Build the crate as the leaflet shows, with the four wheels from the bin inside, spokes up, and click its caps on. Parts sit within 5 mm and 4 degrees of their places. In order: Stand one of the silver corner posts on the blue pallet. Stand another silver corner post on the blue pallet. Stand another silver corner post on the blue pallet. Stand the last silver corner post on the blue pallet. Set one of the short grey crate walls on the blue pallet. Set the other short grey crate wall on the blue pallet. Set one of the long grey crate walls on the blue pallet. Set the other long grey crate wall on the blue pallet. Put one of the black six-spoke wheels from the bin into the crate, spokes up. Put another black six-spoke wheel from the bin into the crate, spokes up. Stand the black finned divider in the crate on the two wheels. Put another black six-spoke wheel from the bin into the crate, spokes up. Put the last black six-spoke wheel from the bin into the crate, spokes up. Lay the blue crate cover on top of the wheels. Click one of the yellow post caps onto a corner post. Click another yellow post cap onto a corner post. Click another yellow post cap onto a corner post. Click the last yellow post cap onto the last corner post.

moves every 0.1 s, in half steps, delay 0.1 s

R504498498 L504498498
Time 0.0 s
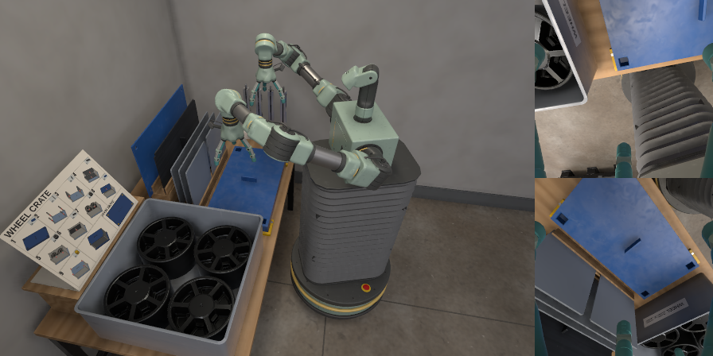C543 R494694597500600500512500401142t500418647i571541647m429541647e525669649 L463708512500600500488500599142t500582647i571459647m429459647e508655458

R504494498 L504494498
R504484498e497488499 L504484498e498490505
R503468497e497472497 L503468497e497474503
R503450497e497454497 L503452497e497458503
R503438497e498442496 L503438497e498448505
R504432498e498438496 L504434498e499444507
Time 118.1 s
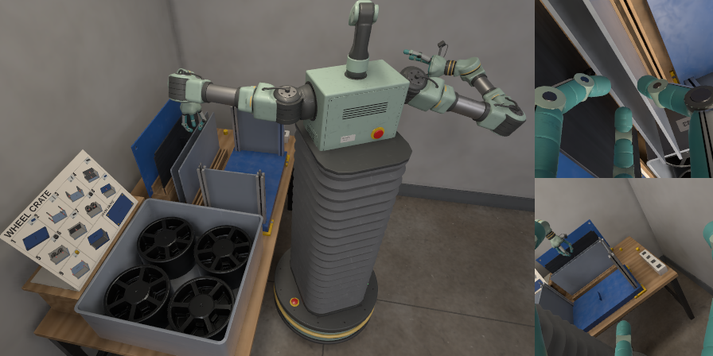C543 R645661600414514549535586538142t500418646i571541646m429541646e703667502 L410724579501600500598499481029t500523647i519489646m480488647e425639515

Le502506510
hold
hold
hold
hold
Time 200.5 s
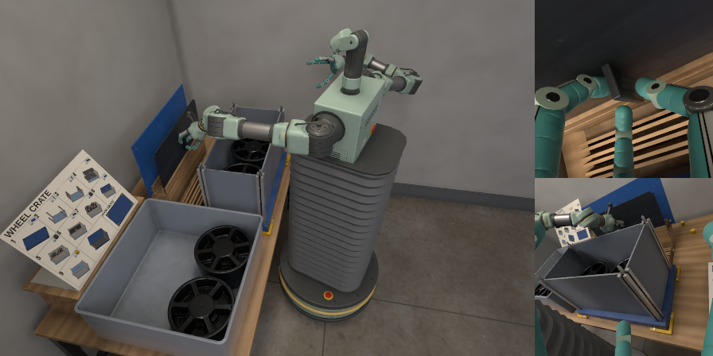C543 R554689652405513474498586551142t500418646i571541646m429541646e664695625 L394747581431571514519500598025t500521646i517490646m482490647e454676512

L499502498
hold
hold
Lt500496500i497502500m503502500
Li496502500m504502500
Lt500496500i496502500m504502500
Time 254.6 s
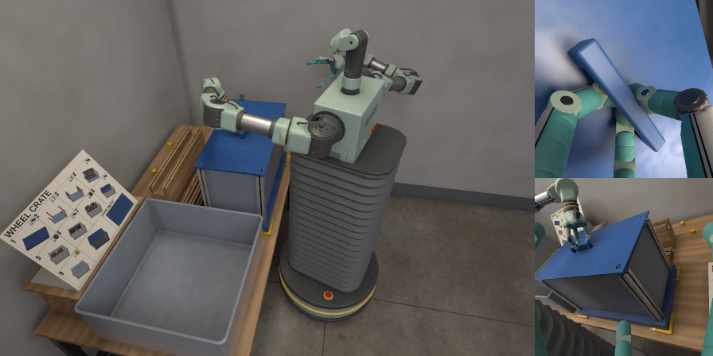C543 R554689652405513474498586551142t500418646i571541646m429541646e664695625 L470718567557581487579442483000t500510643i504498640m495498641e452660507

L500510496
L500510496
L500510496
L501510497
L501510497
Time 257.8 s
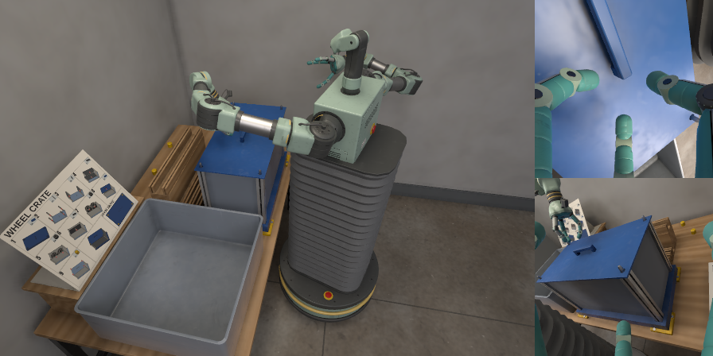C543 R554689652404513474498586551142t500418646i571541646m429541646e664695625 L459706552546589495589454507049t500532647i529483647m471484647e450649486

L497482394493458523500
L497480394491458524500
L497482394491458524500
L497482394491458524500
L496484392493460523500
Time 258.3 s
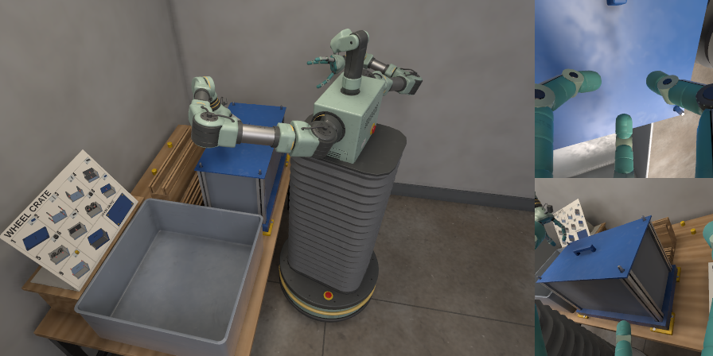C543 R554689652405513473498586551142t500418646i571541646m429541646e664695625 L457703530530595502589471536048t500532647i528484647m472484647e453645460

L498484392492458521500
L499486389491458519500
L500486386493456518500
L501488384492456517500
L502488383492456517500
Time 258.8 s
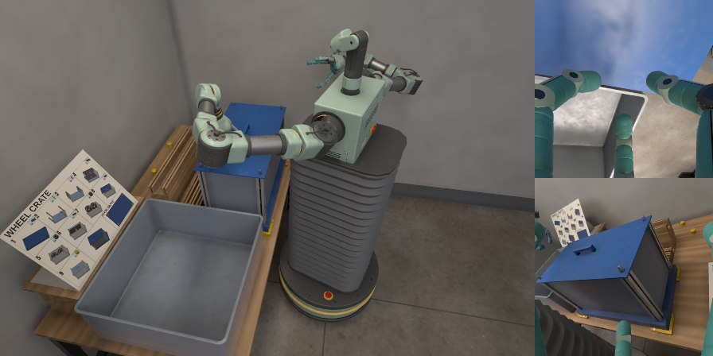C543 R554689652405513473498586551142t500418646i571541646m429541646e664695625 L456700508515599504576486563048t500532647i528484647m472484647e462646436

L504490382491454515500
L505492379492454512500
L506494377494454511500
L508494376493454510500
L510494375494452507500
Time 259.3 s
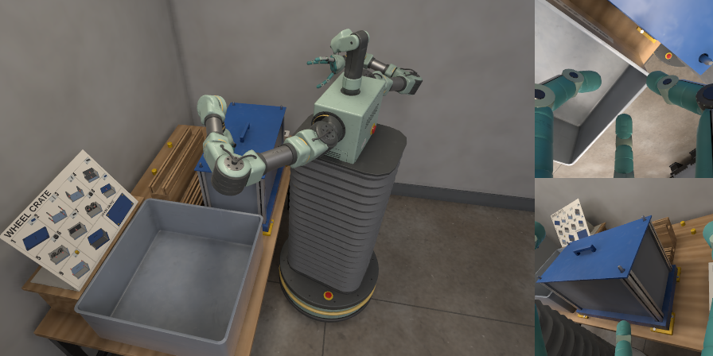C543 R554689652405513473498586551142t500418646i571541646m429541646e664695625 L456699482504600503552495585048t500532647i528484647m472484647e476654415

L509496373494452507500
L508496371495452504500
L510498371495452504500
L513500372496452502500
L515502371498452501500
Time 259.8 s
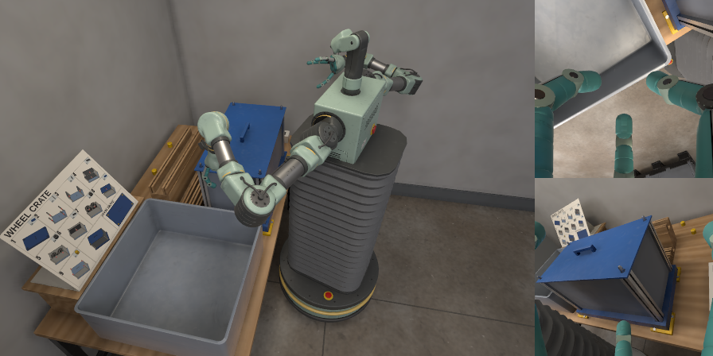C543 R554689652405513473498586551142t500418646i571541646m429541646e664695625 L458698456500600501520499598048t500532647i528484647m472484647e491669401

L516502370497452499500
L516500368497452499500
L516498368497452499500e599490458
L515498366498452501500e598476465
L515500366498452501500e595468468
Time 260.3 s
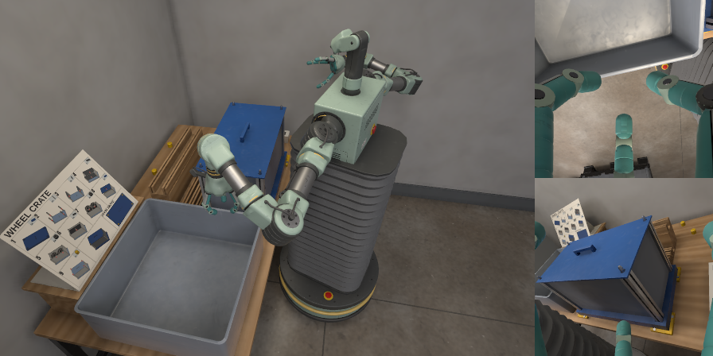C543 R554689652405513473498586551142t500418646i571541646m429541646e664695625 L461699429500600501485499599048t500532647i528484647m472484647e511673393

L515500366498452501500e590466475
Re502502499 L516502368498452501500e581464481
L514498369498452501500e569458489
L515500371498452501500e560452493
L514500373498452501500e549456496
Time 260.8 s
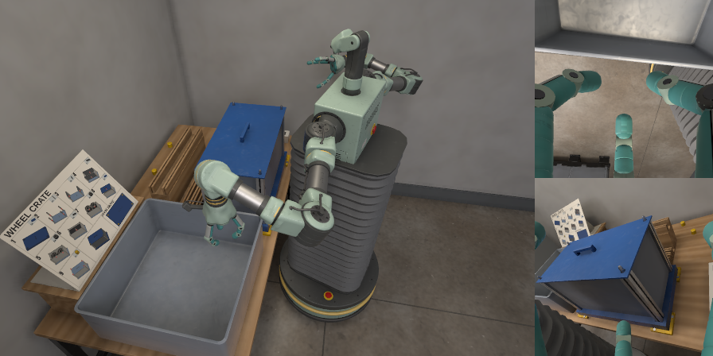C543 R554688652405513473498586551142t500418646i571541646m429541646e664695625 L463700402500600501452499588048t500532647i528484647m472484647e528666389

L515500382498456501500e539466498
L512500400498462501500
L510500425498472501500
L506500456
hold
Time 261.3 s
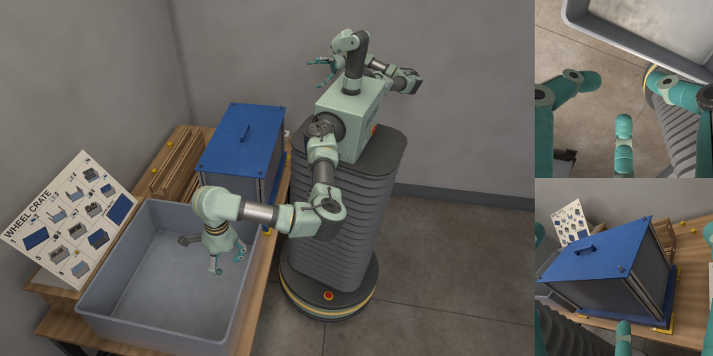C543 R554689652405513474498586551142t500418646i571541646m429541646e664695625 L466700383500600501432499574048t500532647i528484647m472484647e532661389

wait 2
L500498500
hold
Le503490501
Le508472503
Le509454505
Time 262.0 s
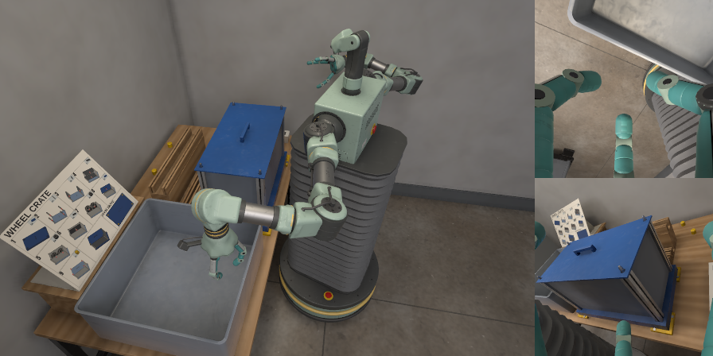C543 R554689652404513474498586551142t500418646i571541646m429541646e664695625 L466701381500600500431500573048t500532647i528484647m472484647e533659389

Le512442508
Le511436510
Le508430514
Le504424518
Le501422522
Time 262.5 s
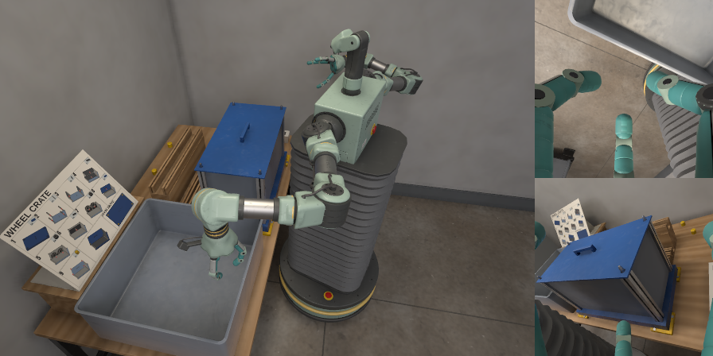C543 R554689652405513474498586551142t500418646i571541646m429541646e664695625 L466701382500600500432500573048t500532647i528484647m472484647e535646391

Le495424524
Le493424527
Le488424532
Le482424534
Le476424539
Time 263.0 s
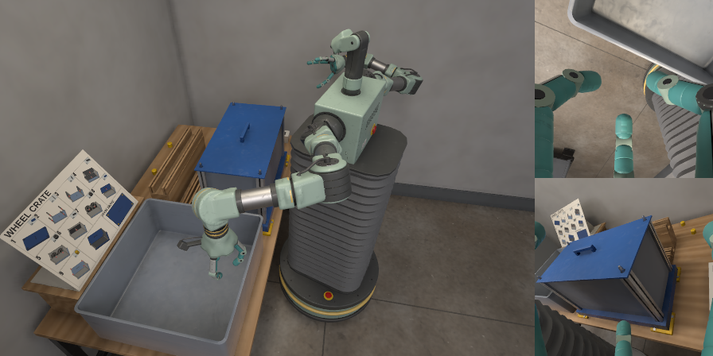C543 R554689652404513474498586551142t500418646i571541646m429541646e664695625 L466700382500600500431500573048t500532647i528484647m472484647e533630397

Le470426542
Le466430546
Le462434548
L502498499500498500500e457440550
Le453444552
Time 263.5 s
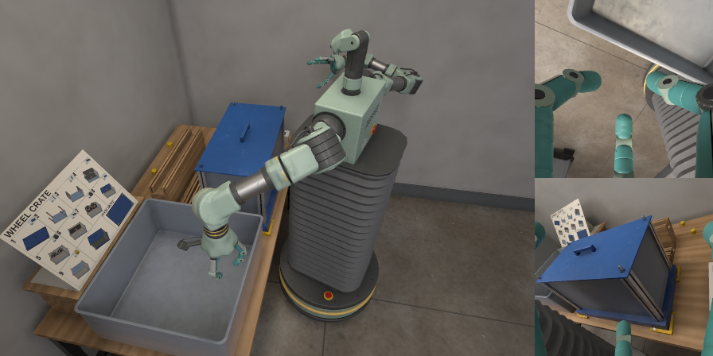C543 R554689652404513474498586551142t500418646i571541646m429541646e664695625 L466701382500600500431500573048t500532647i528484647m472484647e526615406

Le449450553
Le445456553
Le450464549
hold
hold
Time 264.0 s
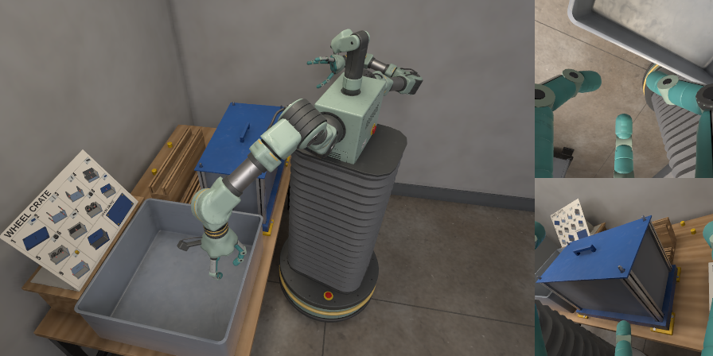C543 R554689652404513474498586551142t500418646i571541646m429541646e664695625 L466700382500600500431500572048t500532647i528484647m472484647e515607416

hold
hold
hold
hold
B500500499
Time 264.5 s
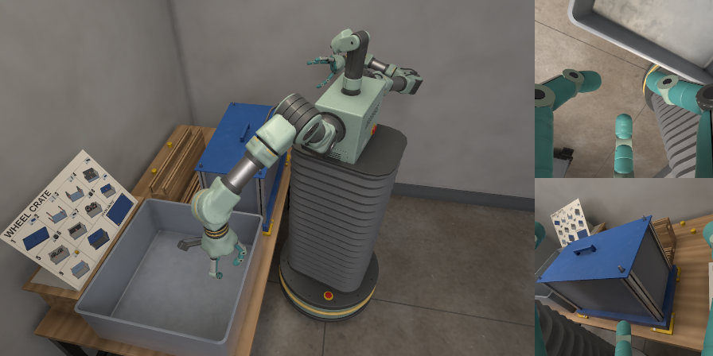C543 R554689652405513474498586551142t500418646i571541646m429541646e664695625 L466700382500600500431500572048t500532647i528484647m472484647e515606417

B501496493
B501489482
B502481468
B503474454
L506490508 B504468443
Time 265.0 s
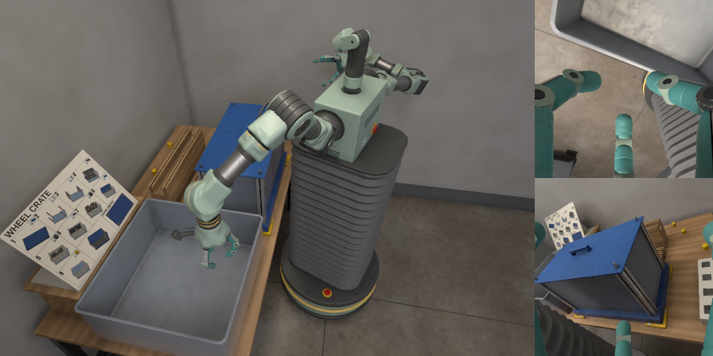C543 R567688659403514482502586552142t500418646i571541646m429541646e675695624 L457701397500600501437500578048t500532647i528484647m472484647e510606429

B504463434
B504459428
B504456423
B503455421
B503456422
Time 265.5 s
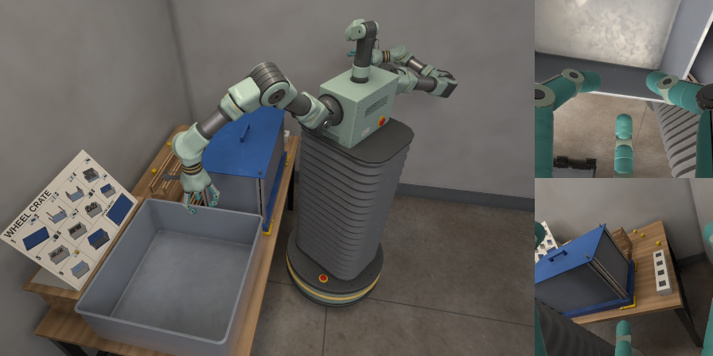C543 R608689675401514505514586549142t500418646i571541646m429541646e701695616 L440701445500600500457500590048t500532647i528484647m472484647e499606459

B503458427
B504462433
B503467442
B503474452
B502481465
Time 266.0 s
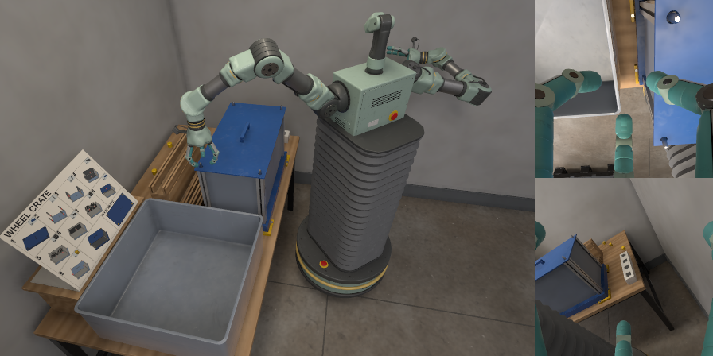C543 R657689680405513530526586544142t500418646i571541646m429541646e734695597 L436700501500600500481500598048t500532647i528484647m472484647e496606503

B502488479
B502495490
B506502490
B513507480
B522511466
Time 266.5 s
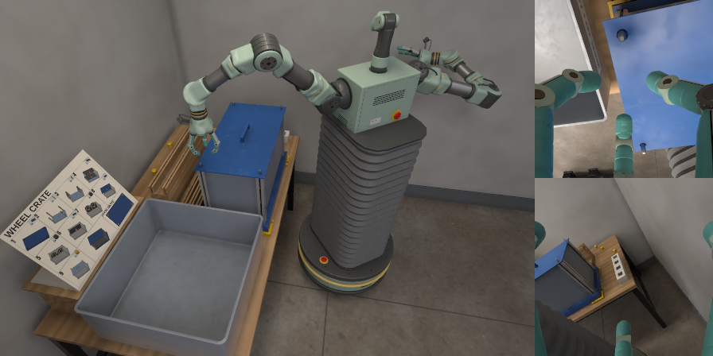C543 R665688678408513536529586543142t500418646i571541646m429541646e737695592 L433700514500600500488500599048t500532647i528484647m472484647e493607514

B531514453
B538516441
B544518433
B548520427
B550521423
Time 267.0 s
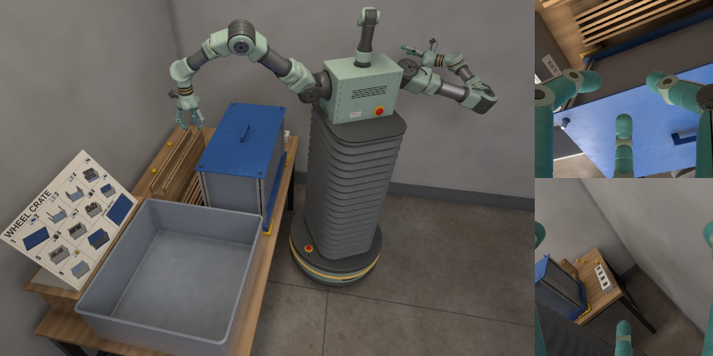C543 R673688679417513555537586535142t500418646i571541646m429541646e725695578 L411700568500600500509500600048t500532647i528484647m472484647e470606554

B550521421
B549520423
B547519427
B543518434
B537516443
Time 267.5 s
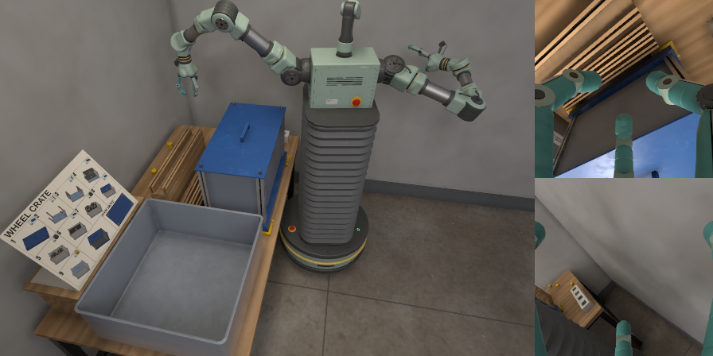C543 R683689676435514575546586524142t500418646i571541646m429541646e707695565 L401701640500600500535500593048t500532647i528484647m472484647e455606610

B530513454
B521509466
B512506480
hold
hold
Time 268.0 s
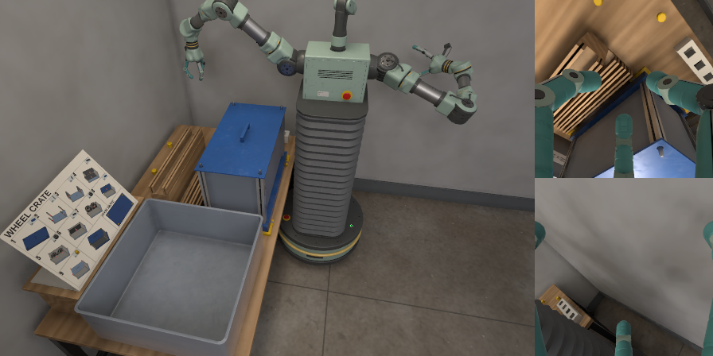C543 R687689675443514581548586519142t500418646i571541646m429541646e699695561 L403701668500600500545500589048t500532647i528484647m472484647e453606632

hold
hold
hold
hold
hold
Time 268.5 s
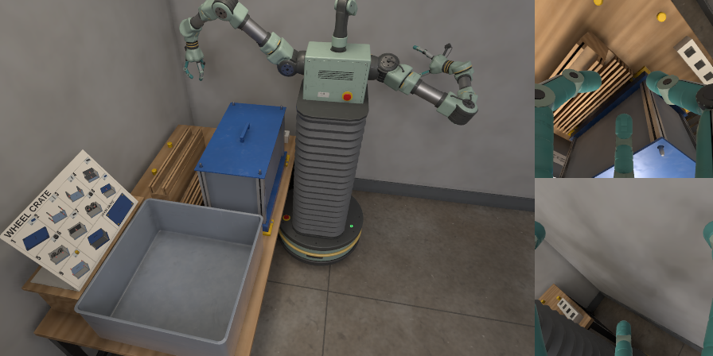C543 R687689674443514581548586519142t500418646i571541646m429541646e699695561 L403700667500600500545500589048t500532647i528484647m472484647e453606632

hold
hold
R501500497 L501500497
R499510498e500512500 L499508498e500512500
R500524500e500526500 L500524500e500526500
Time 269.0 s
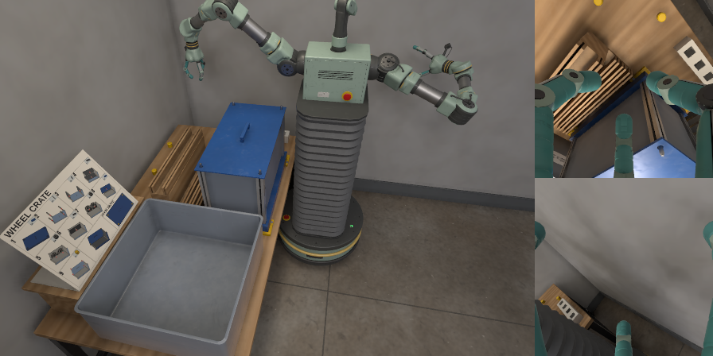C543 R687689674443513581548586519142t500418646i571541646m429541646e699695561 L403701667500600500545500589048t500532647i528484647m472484647e453607632

R499542498e500542500 L499542498e500544500
R501556497e500554500 L501556497e498554501
R501562497e497558499 L501562497e498560501
R501560497e500560500 L501562497e498560501
R499558498e500558500 L499560498e498560501
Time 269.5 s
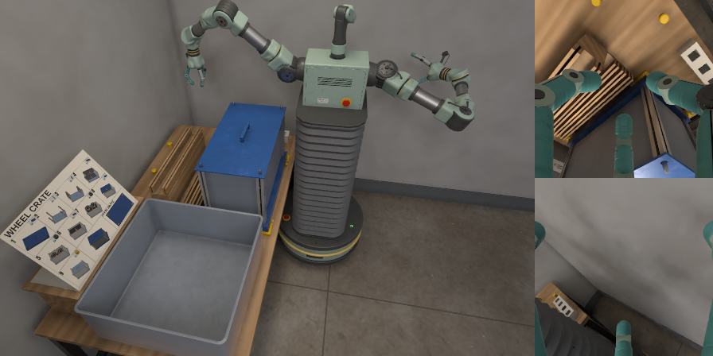C543 R687700674443513581548586519142t500418646i571541646m429541646e699705561 L403712667500600500545500589048t500532647i528484647m472484647e452617632

R499556498e500558500 L499558498e498558501
R499554498e500556500 L499552498e500556500
R499552498e500554500 L499550498e502554499
R499554498e500554500 L501552497e500554500
R500550500e501552502 L502550499e500552500
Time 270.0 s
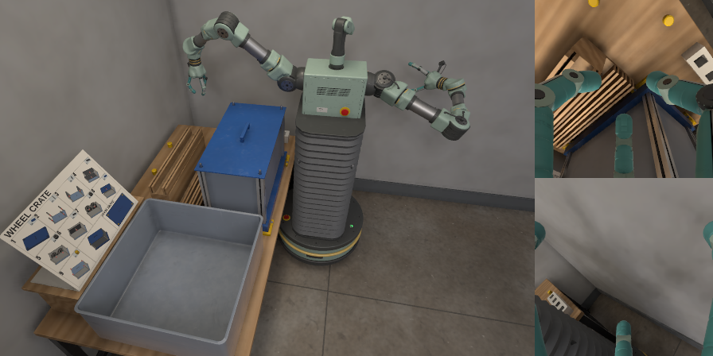C543 R687712674443513581548586519142t500418646i571541646m429541646e699717561 L403724667500600500545500589048t500532647i528484647m472484647e452629632

R502546499e501550502 L502546499e502550499
R502534499e503546501 L500536500e504546498
R501520497e503532501 L499520498e504530498
hold
hold
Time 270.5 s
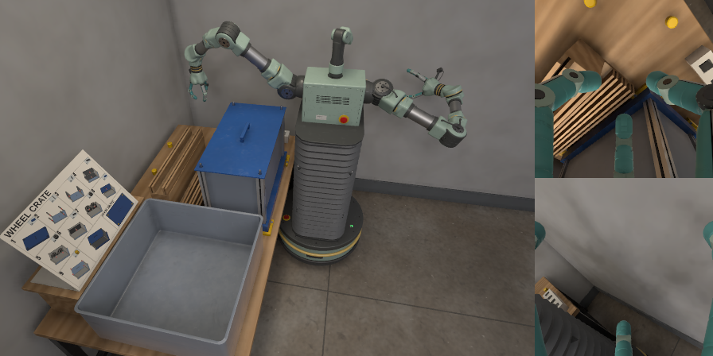C543 R688719674443513581548586519142t500418646i571541646m429541646e699726561 L403731667500600500545500589048t500532647i528484647m472484647e453637632

hold
hold
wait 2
L495502498496508502500
L486504498493518503500
L476506495489530505500
